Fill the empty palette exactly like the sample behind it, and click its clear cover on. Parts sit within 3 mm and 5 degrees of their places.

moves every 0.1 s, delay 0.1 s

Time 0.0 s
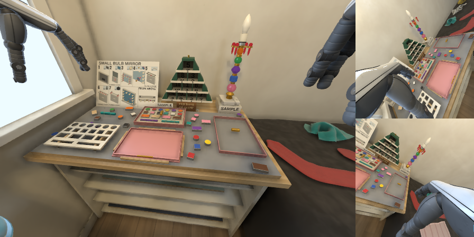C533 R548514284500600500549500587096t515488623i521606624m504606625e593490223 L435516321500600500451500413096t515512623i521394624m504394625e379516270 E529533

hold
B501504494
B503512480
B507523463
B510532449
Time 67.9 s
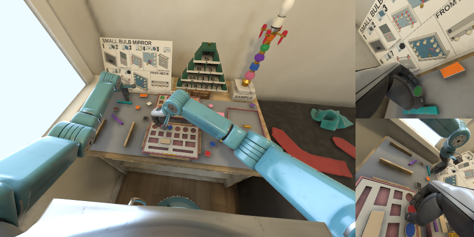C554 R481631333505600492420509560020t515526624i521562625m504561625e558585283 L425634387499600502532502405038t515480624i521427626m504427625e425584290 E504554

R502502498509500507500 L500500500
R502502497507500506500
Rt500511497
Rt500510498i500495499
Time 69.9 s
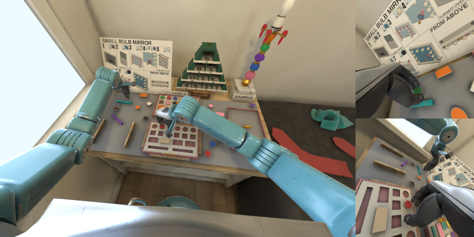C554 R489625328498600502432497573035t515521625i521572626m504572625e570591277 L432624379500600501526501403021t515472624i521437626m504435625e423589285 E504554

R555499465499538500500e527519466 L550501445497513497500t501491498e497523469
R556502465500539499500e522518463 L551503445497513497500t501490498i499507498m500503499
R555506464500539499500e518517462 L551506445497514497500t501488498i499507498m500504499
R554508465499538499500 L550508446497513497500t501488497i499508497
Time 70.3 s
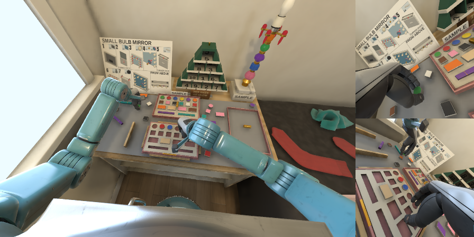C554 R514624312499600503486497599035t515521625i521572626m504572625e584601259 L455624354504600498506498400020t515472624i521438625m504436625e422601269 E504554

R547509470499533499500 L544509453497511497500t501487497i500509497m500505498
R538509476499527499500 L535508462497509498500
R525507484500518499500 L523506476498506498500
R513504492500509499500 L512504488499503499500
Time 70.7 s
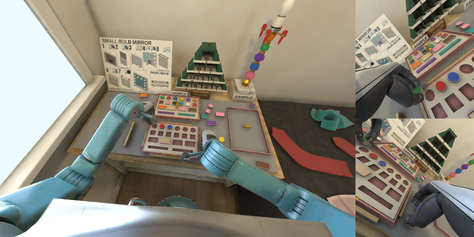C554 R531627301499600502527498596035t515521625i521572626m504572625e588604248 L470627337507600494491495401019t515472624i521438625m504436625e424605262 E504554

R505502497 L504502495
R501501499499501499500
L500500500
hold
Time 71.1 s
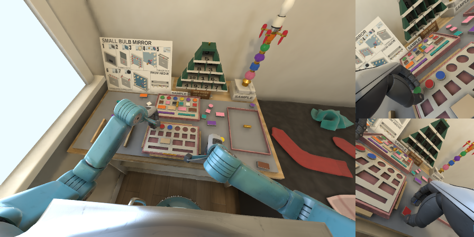C554 R535628299500600502535498594035t515521625i521572626m504572625e589605245 L473628334507599493489494401015t515469624i522441624m504437625e425606260 E504554

hold
hold
R500506500500499500500 L499503500500501500500
R500511500 L498506500
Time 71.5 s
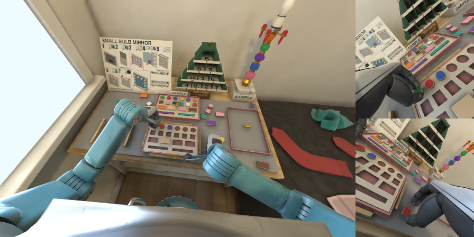C554 R535628299501600502535498594035t515521625i521572626m504572625e588605246 L473628334507599493489494401015t515468624i522441624m504436625e425606260 E504554

R500513500 L499506500
R500510500 L500504501
R500507500 L498503502
R500504500 L497502502501500501500
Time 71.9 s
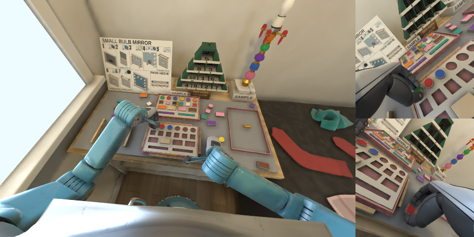C554 R535633299501600502534498594035t515521625i521572626m504572625e589605244 L473630334507599493488494401014t516468623i522441624m504436625e424606259 E504554

L498503500505500504500
L500504498509500507500
L500504498507500506500
L499503499t497492497i499507498m500506498
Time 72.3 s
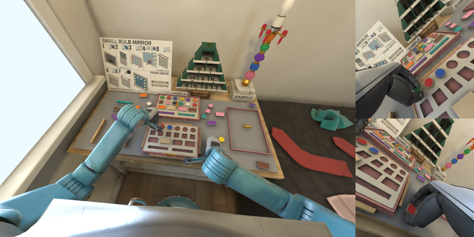C554 R535634299501600502534498594035t515521625i521572626m504572625e589605243 L473631334501600502488502401014t518468623i522441624m504436625e424607257 E504554

hold
hold
L498500500
L498498500499500500500
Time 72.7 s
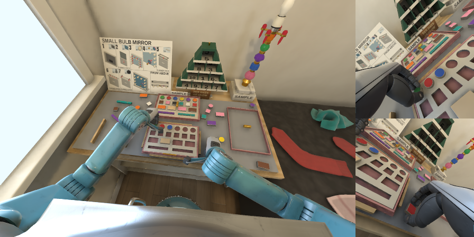C554 R535634299501600502534498594035t515521625i521572626m504572625e589605243 L473630334501600503488503401014t517468623i521441625m504437625e424607257 E504554

L498495500495499496500t500491498m501505499
L498492500491499493500
L499494500493500495500
Lt500495499i500503499
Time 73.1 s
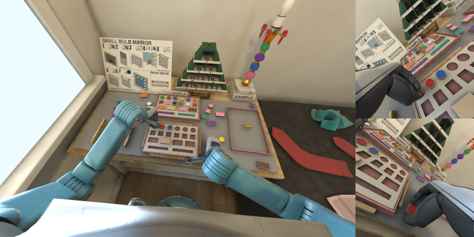C554 R535633299501600502534498594035t515521625i521572626m504572625e589605243 L473628334507600494488495401003t516461622i521446623m504441624e425606259 E504554

Lt500497499i500502500m500502499
Lt499505503i500497503m500503501
Lt499504503i500498502
Lt499503503i500500502
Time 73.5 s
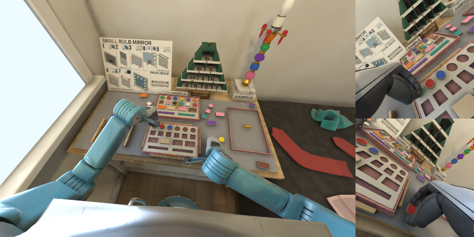C554 R535633299501600502534498594035t515521625i521572626m504572625e589605243 L473628334507600493488494401002t516461623i521446625m505443624e425606260 E504554

Lt499498501i500504500m500504500
Lt500495500i500505500m500505500
Rt500505500i500496500m501496500 L500499501500501500500t500503500i500494500m500495500
Rt500506500i500494500m501495500 L498496505500503500500t500511500i500487500m500488500
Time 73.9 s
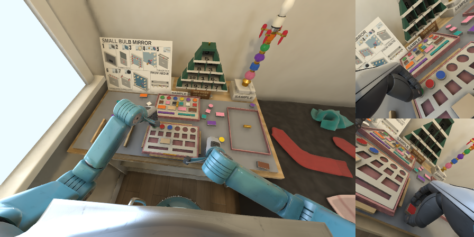C554 R535633299501600502534498594035t515521625i521572626m504572625e589605243 L473628334507600493488494401000t515461624i521448626m505447625e425606260 E504554

Rm500495500 L496493513501507500500t500517500i500481500m500483500
Rt500505500i500494500m500495500 L491493528502517501500t500518500i500482500m500483500
Rt500505500i500494500m500495500 L486496543503526501500t500512500
Rt500500499i500497500m500495500 L482500557505534501500
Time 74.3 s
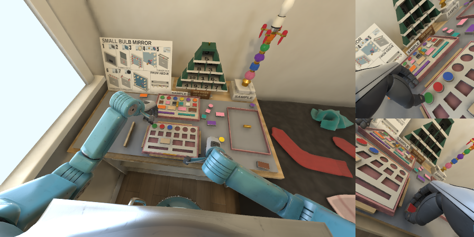C554 R535633299501600502534498594023t515527625i521565626m504566626e589605243 L470626342505600494470496405035t515478625i521428626m504429625e422603265 E504554

R500498500t500503499i500497499m500499499 L480503563506537501500
R500492500t501509498i500495498m500499499 L481505559505534501500i500499500
R500486501t501515496i500493497m500498498 L484505548504528501500
R497483504500499501500t501515496i500492498m500497499 L490504531504519500500
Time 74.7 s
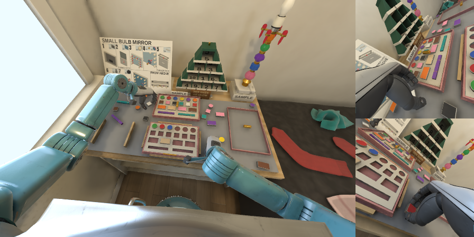C554 R535631299501600502534498594021t515528624i521563625m504564625e589605244 L462627367502600498429500430042t515482625i521425625m504425625e419589283 E504554

R493485509499497501500m500496498 L495503516503510500500
R484491521498493503500i499491498 L498502506501504500500
R477497533497489505500m500495498
R473502538496487506500
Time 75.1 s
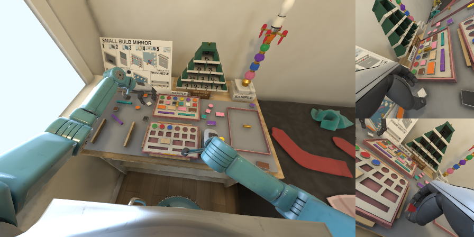C554 R528626308496600499525502597020t515529624i521564626m504565625e584604252 L460628373502600501420502441043t515482625i521424625m504425625e423581292 E504554

R473504537497488506500e487492526
R480504527498491504500
R489503515499495503500
R496502506 L500500500
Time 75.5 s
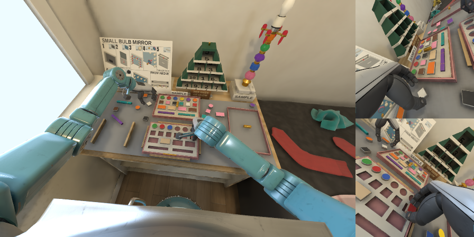C554 R520628318491599494512507599020t515529624i521564626m504565625e580602259 L460628373502600501420502440043t515482625i521424625m504425625e423581291 E504554

hold
hold
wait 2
R499503500500501500500 L499505500
R499506500500502499500 L499510499
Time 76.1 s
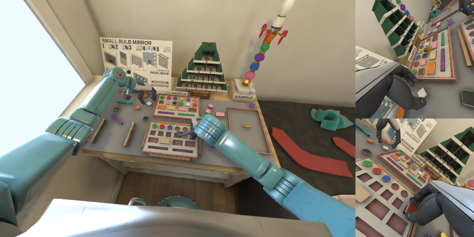C554 R519628319490599494512507599020t515529624i521564626m504565625e580602260 L460628373502600501420502440043t515482625i521424625m504425625e423581292 E504554

R499506500 L500512499
R500504500 L500510500
R501502501 L500508500
R503502502
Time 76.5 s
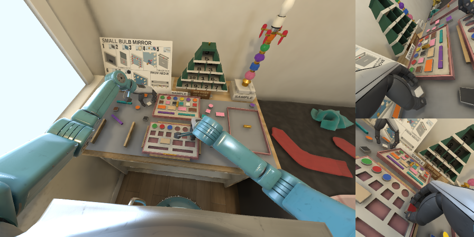C554 R519630319491599495513507599020t515529624i521564626m504565625e579602259 L460632373502600501420502440043t515482625i521424625m504425625e424582291 E504554

R501502501504500495500 L500502500
R498502498508500490500
R497500498506500492500
hold
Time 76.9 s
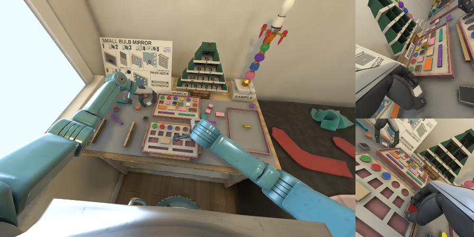C554 R520631320498600500514500599020t515529624i521564626m504564625e578602259 L460633373502600501420502440042t515482625i521425625m504425625e424582291 E504554

hold
hold
Rt501510498i500493498m500497500 Lt500496500i500503500m500502500
Rt500503499i500498499m500499499 L500500500501501500500t500494500i500505500m500504500
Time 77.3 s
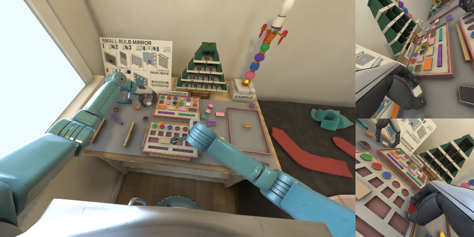C554 R519631319501600502514498599020t515529624i521564626m504565625e578602259 L460634373502600501420502440042t515482625i521425625m504425625e425582291 E504554

Rt500499500i500501500m500501500 Li500505500m500504500
Rt500499500 L499500500t500495500i500505500m500504500
Rt500499500i500502500m500502500 Lt500495500i500505500m500504500
R500499500t500498500i500503500m500503500 Li500505500m500504500
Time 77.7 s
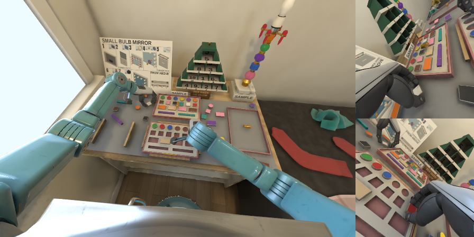C554 R519631319501600502514498599024t515527624i521565626m504566625e578602259 L460634373502600502419503441029t515475625i521431625m505430625e424583291 E504554

R500494500t500494500i500507500m500506500 Lt500495500i500505500m500504500
R500489501t500491500i500510500m500509500 L500498500t500495500i500505500m500504500
R501488502500498500500 L500492500t500499500i500501500m500504500
R503490505500495500500t501496500 L501485500m500505500
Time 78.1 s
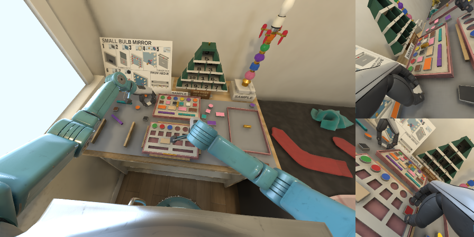C554 R519628320500600502513498599038t514520624i521573626m504573625e578602260 L460633373502600502419503441023t515472625i521435626m505434625e424583291 E504554

R509492514500488500500 L503482497500498500500t500495499i500504499m499500500
R514493524500479500500 L507482492499496500500t501489497i500507498m500500499
R520494532500471500500 L518486481498492500500t501484496i500510498m500502499
R524496538500466500500 L529490470498487500500i500510497m500504498
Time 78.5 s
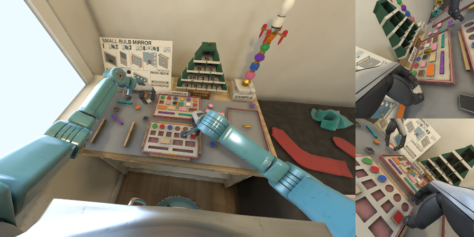C554 R524625327501600502490498600043t515518624i521576626m504576625e584598263 L462626371502600501422502438021t515471625i521436626m504434625e422583290 E504554

R526499540500464501500 L541495458497481499500
R526501541500463501500 L549497450496478498500e514531471
R526504541500464501500 L552500447496476498500
R525507540500465500500 L551502447496476499500
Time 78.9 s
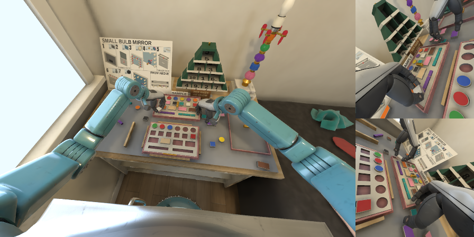C554 R534624344500600501441499581043t515518624i521576626m504576625e597586270 L480624352503600497442500419020t515471625i522436626m504435625e423594280 E504554

R522508536500469500500 L551504447496476499500e528519479
R517507529501474501500 L551506448496476499500e520508491
R511505519501483501500 L544508454497479499500e518504497
R506503509501491500500 L536508462498482499500e524506493
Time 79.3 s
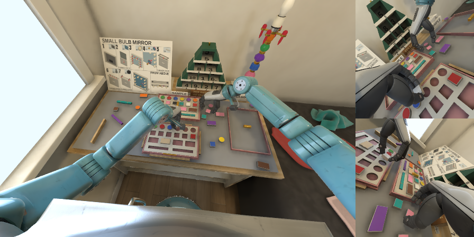C554 R543627358498600501414498551043t515518624i521576626m504576625e593577281 L502626330506600494473496404020t515471625i522436626m504435625e434602271 E504554

R502502503500496499500 L525506474498488499500
R501501501 L513503486498494499500
L504502495
hold
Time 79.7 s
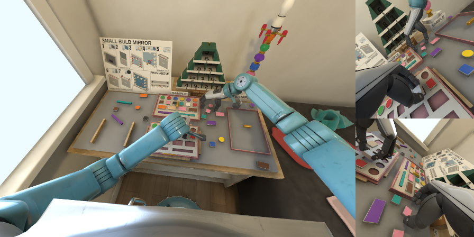C554 R544628359498600501411498546043t515518624i521576626m504576625e590575284 L510628320508599493488494401020t515471625i522436626m504435625e442604268 E504554

hold
L500500501500500500500
hold
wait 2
R499505501500498500500 L501503500500497500500
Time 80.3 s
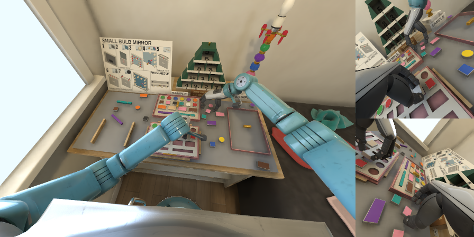C554 R544628359499600501411498546043t515518624i521576626m504576625e590575284 L511628320508599492488493401020t515471625i522436626m504435625e443604268 E504554

R499511501500497501500 L501506501500495500500
R499512501 L500506501
R499510501 L500504501
R499507501 L498502502500499501500
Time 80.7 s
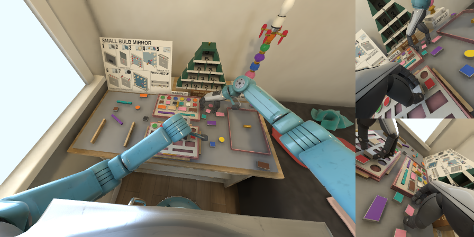C554 R543632360498600501410498543043t515518624i521576626m504576625e588576284 L511630321508599493492493401020t515471625i522436626m504435625e444605267 E504554

R500505500 L498501502501499501500
R500504499 L499502501505500504500
Rm501503501 L501502498509500507500t503486496
L501501499507500506500
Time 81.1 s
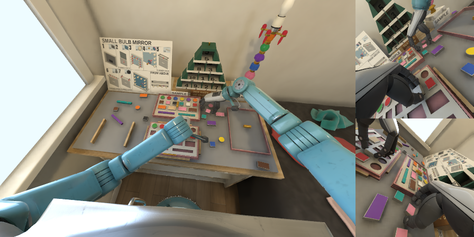C554 R544633360497600501410497544042t515518624i521576626m504574625e587577284 L510631321504600497493498400020t515471625i522437625m504435625e444605267 E504554

L501501500503500503500
hold
Rm500503501
hold
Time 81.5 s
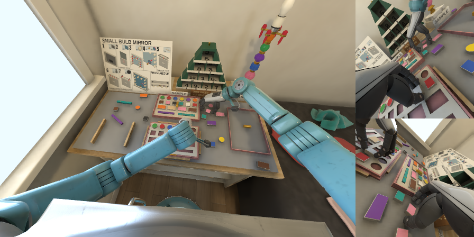C554 R543633360497600501410497544043t515518624i521576626m504575625e587577284 L511631321500600502493502400020t515471625i522437625m504435625e445605267 E504554

hold
Rm500502500
hold
Rt500505500i500494500m500494500 Lt501493499i499505499m500502500
R500501501500500499500m500494500 Lt500499500i500501500m500501500
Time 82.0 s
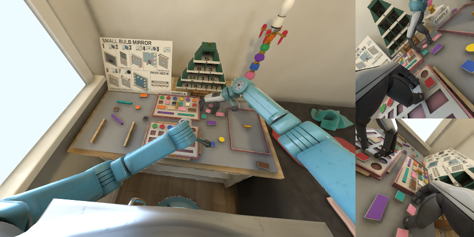C554 R543634360498600501410497544043t515518624i521576626m504577626e587577284 L511631321500600502493502400020t515471625i522437625m504435625e445605267 E504554

Rt500505500i500494500 L500500500t500501500i500499500m500499500
Rt500504500i500494500m500494499 Lt500501500i500498500m500498500
R500499500t500504500i500494500m500494500 Lt500502500i500497500m500497500
Rt500504500i500494500m500494500 L500500500t500503500i500497500m500497500
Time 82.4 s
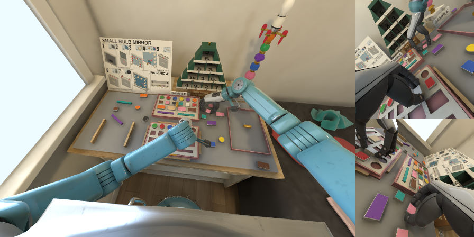C554 R543634360498600501410498544030t515524624i521568626m504569625e587577284 L511631321500600502493502400024t515473625i521435626m504434625e445605267 E504554

Rt500504500i500494500m500495500 L500497500t500509500i500492500m500491500
Rt500504500i500494500m500494500 L500491500t501513499i500490500m500490500
R500496500t499500500i500499500m500494500 L499488501t500508499m500493500
R500489500t500503499i500496499m500499499 L496489503500501500500
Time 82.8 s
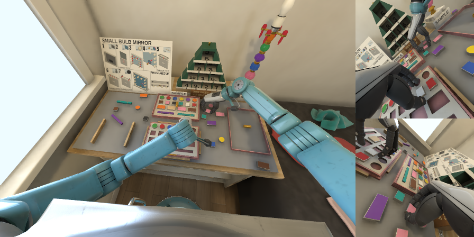C554 R543633360498600501410498544022t515526625i521563626m504563626e587577284 L510629321500600502493502400043t515483625i521426626m504424625e445604267 E504554

R498483499500499500500t500509498i500494498m500499499 L487491509500503500500t500499500
R495481497t501515496i500491497m500498498 L475492517500505500500
R484483492499498500500t501516496m500496498 L462493526500508500500e463492511
R471488484498496499500i499490497m500495498 L452495534500510500500e453488512
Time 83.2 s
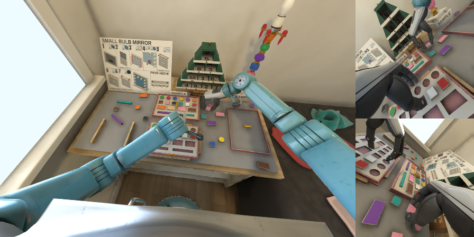C554 R542626359498600501410498543020t515527624i521562626m504563626e589575284 L503625326500600502488502401045t515484624i521423626m504423625e440603270 E504554

R456493475498493499500 L446497538500511500500e450485510
R444496467497491499500 L444498539500512500500
R437498463496490498500 L444499539500512500500
R434501462496490498500e473504506 L444501539500512499500
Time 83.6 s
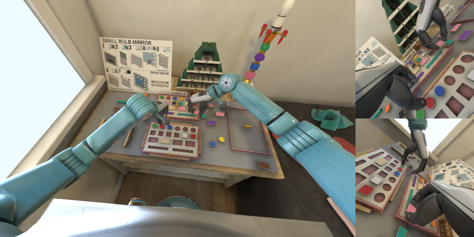C554 R522623347500600497406501533020t515527624i521561626m504563625e586577284 L480623342500600502471502404045t515483624i521423626m504423625e420597274 E504554

R434505462497490498500 L444504539500512499500
R435507463497490499500 L445507538500511500500
R441509465497491499500 L450508535500510500500
R450509471497492499500 L457508530501509500500
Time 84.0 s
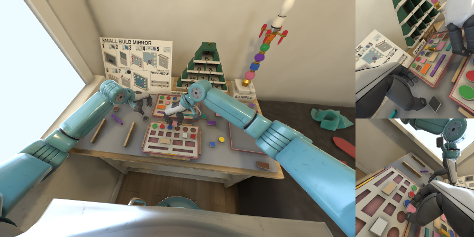C554 R492626329505600492402506517020t515527624i521561626m504563625e569580287 L455626360501600501454502411045t515483624i521423626m504423625e405586277 E504554

R464507479498494499500 L469507521501507500500
R479504488499497500500 L482504512500504500500
R491502494 L492502505
hold
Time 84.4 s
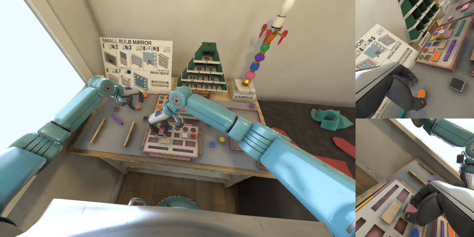C554 R481628323506599491401507511020t515527624i521561626m504563625e561581287 L445628366501600502448502415045t515483624i521423626m504423625e404583279 E504554

R500500500500499500500
hold
hold
hold
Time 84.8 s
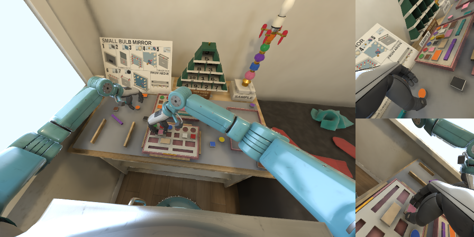C554 R481628323506599491401507510020t515527624i521561626m504563625e560581287 L445628366501600502448502415045t515483624i521423626m504423625e404583279 E504554

R500502500 L500505500
R499505501500501500500 L500511500500501500500
R499506501 L500513500
R499504500 L500511500
R499502501 L500507500
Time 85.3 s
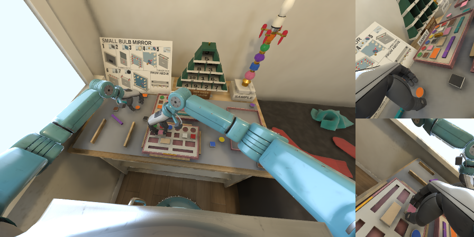C554 R481630323506599491401507511020t515527624i521561626m504563625e560581286 L445631366501600502447502415045t515483624i521423626m504423625e404584279 E504554

R498501503501500501500 L500504500
R499502501505500504500 L500502500
R501503498509500508500
R502502497508500506500
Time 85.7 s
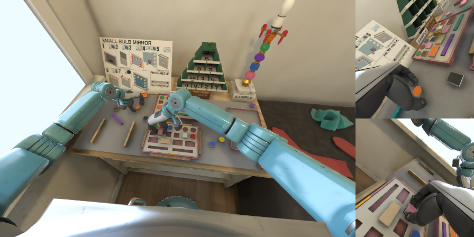C554 R480631324504600493401504512020t515527624i521561626m504562625e561582286 L445634366501600502447502415045t515483624i521423626m504423625e405585279 E504554

hold
R500501500
Rt503515497
Rt502511498i500493498m500497499 Lt500497500i500504500m500503500
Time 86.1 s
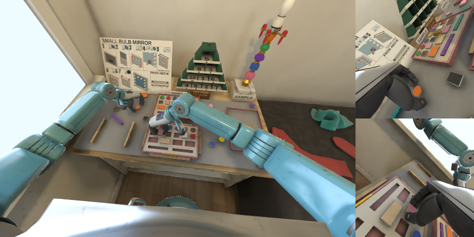C554 R480631323498600501401498512020t515527624i521561626m504562625e565585284 L445634366501600502447502415045t515483624i521423626m504423625e405585279 E504554

Rt501504499i500497499m500499499 Lt500495500i500506500m500505500
Rt500499500i500501500m500501500 L499500500t500495500i500506500
Rt500498500i500501500m500501500 Lt500496500i500506500m500505500
Rt500498500i500502500m500502500 Lt500496500i500506500m500505500
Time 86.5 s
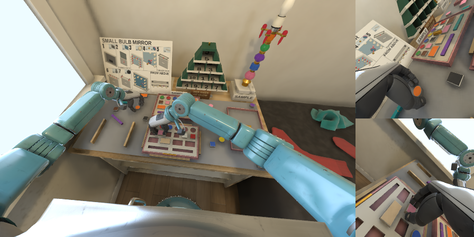C554 R480631323498600501401498512022t515526624i521562626m504563625e565585284 L445634366501600502447502415036t515479624i521428626m504427625e405585279 E504554

Rt500497500i500502500m500503500 Lt500496500i500506500m500505500
R500499500t500494500i500507500m500507500 Lt500496500i500507500m500505500
R500494500t500487500i500515499m500511500 Lt500496500i500507500m500505500
R501489500t500483500i500519499m500515500 Lt500496500i500507499m500505500
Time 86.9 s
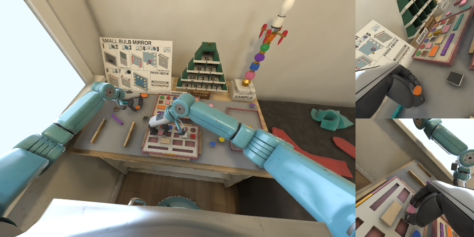C554 R480631323499600500401499512028t515523624i521566626m504567625e565585284 L445634366501600502447502415026t515475624i521436626m504433625e405585279 E504554

R504488499t500485500i500517499m500516500 Lt499500500i500502499m500505500
R510490497t500492500i500510500 L500498500m500505500
R523492492t500498500i500504500 L500492500m500502500
R538492487499501501500 L501485500t501492498i499505499m500500499
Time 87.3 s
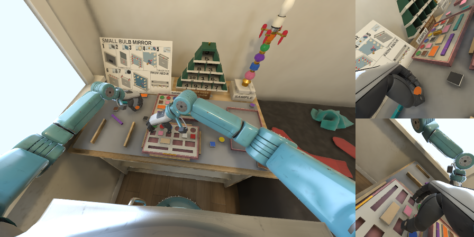C554 R482626323498600501401498512063t515507625i521586625m504584625e567584284 L445633366501600502447502415022t515476625i522439625m504438625e405584279 E504554

R554494482e555501484 L504482498t501487497i499507498m500501499
R564496479500502500500 L509482495500502501500
R569498477 L522485489500505501500i500507498m500503499
R570499477499502500500 L537489482499508501500i500508498
